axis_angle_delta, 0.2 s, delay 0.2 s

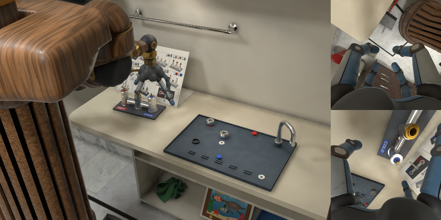R 721 -27 127, 1 0 -100, 90 -43 1, 172, tips 0 -96 179, 145 0 158, 0 96 179, -146 0 158. L 436 300 275, 0 0 -100, -26 -96 0, 60, tips 0 40 179, 39 0 179, 0 -40 179, -40 0 179. Base. Camera -692 -786 1067, 75 37 -54, 40 -91 -6

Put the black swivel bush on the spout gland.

right position: -6.3 -6.5 -0.3; rotation: -0.03 0.13 -0.99 4.2; gripper: 14.6; thumb: 0.0 1.0 0.0; index: 0.0 0.0 0.0; middle: 0.0 -1.8 0.0; ring: 0.0 0.0 0.0
left position: 0.0 0.0 0.0; gripper: 6.0; index: 0.0 0.0 0.0; middle: 0.0 0.0 0.0; ring: 0.0 0.0 0.0
base: 0.0 0.0 0.0
